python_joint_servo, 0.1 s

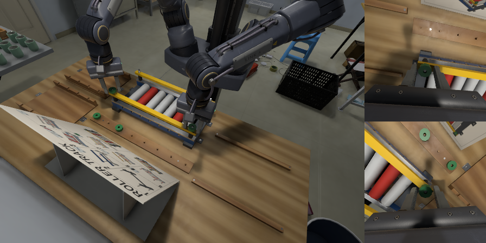R joints -17 44 -21 82 -7 57 -45, 548 -198 914, 0 0 -100, 77 -64 0, 38. L joints 13 48 34 83 -49 69 44, 540 161 913, 0 0 -100, 12 -99 0, 38. Torso joints 507. Camera 878 279 1372, -57 -27 -77, -50 86 7
right.servo_j([-0.291, 0.767, -0.363, 1.427, -0.122, 0.988, -0.785])
right.gripper.move(0.038)
left.servo_j([0.233, 0.836, 0.597, 1.454, -0.849, 1.197, 0.760])
left.gripper.move(0.038)
torso.move(0.507)

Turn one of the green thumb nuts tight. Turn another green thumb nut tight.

right.servo_j([-0.207, 0.751, -0.228, 1.426, -0.232, 1.000, -1.235])
left.servo_j([0.172, 0.808, 0.492, 1.453, -0.772, 1.158, 1.241])
